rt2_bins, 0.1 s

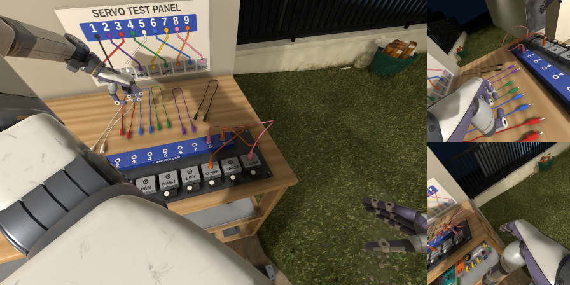R 426 -142 106, -21 82 -53, 98 15 -15, 96, tips 15 -12 123, 21 106 124, 4 106 125, -13 107 122, -28 104 102. L 325 637 101, -12 -22 -97, -84 54 -2, 11, tips 17 -29 106, 17 -65 108, 6 -43 74, -10 -40 66, -21 -39 59. Base. Head 40 50. Camera 109 50 526, 49 41 -77, 64 -77 0

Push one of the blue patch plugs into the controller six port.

0 128 128 128 128 128 128 0 128 128 128 128 128 128 128 128 128 128 128 128 128 128 128 128 128 128 128 128 128 226 128 128 128 128 128 128 128 128 128 128 128 128 128 128 128 128 128 128 128 128
